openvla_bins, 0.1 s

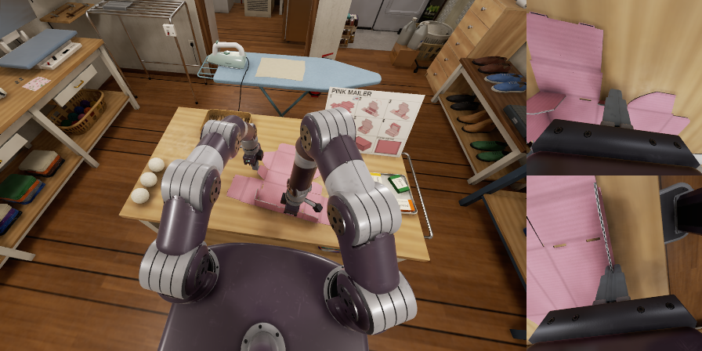R 111 144 851, -2 51 86, -29 82 -49, 2. L -36 -39 969, 11 56 82, 29 -81 51, 0. Base. Camera 849, 0 -54 -84

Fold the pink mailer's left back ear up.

128 128 128 128 128 128 1 137 129 125 132 120 133 1 128 128 128
